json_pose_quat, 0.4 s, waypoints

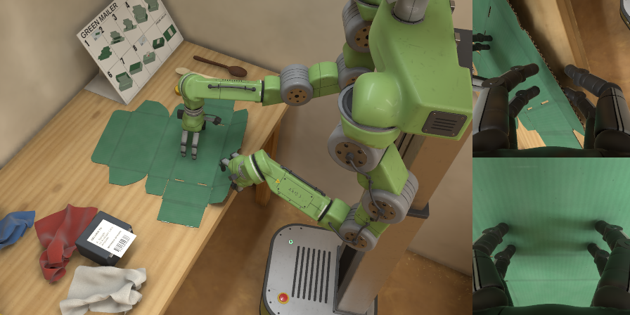R 543 -126 836, 4 0 -100, 0 100 0, 116, tips 19 -65 146, 18 67 146, -18 63 147, -18 -64 147. L 383 7 867, 37 -45 -82, -61 55 -57, 34, tips 18 25 147, 18 -25 147, -18 -25 147, -18 24 146. Base. Camera 232 900 2113, 10 -61 -79, -98 -19 2
{"right": {"position": [0.543, -0.126, 0.836], "rotation": [0.021, 0.000, 1.000, 0.000], "gripper": 0.116, "thumb": [0.019, -0.065, 0.146], "index": [0.018, 0.067, 0.146], "middle": [-0.018, 0.063, 0.147], "ring": [-0.018, -0.064, 0.147]}, "left": {"position": [0.383, 0.007, 0.867], "rotation": [0.084, -0.375, 0.876, -0.291], "gripper": 0.034, "thumb": [0.018, 0.025, 0.147], "index": [0.018, -0.025, 0.147], "middle": [-0.018, -0.025, 0.147], "ring": [-0.018, 0.024, 0.146]}, "base": [0.000, 0.000, 0.000]}

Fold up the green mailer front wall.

{"right": {"position": [0.540, -0.126, 0.821], "rotation": [0.020, -0.002, 1.000, 0.000], "gripper": 0.101, "thumb": [0.019, -0.063, 0.147], "index": [0.018, 0.064, 0.147], "middle": [-0.018, 0.064, 0.147], "ring": [-0.018, -0.063, 0.147]}, "left": {"position": [0.401, -0.006, 0.883], "rotation": [0.082, -0.367, 0.879, -0.292], "ring": [-0.018, 0.010, 0.142]}}
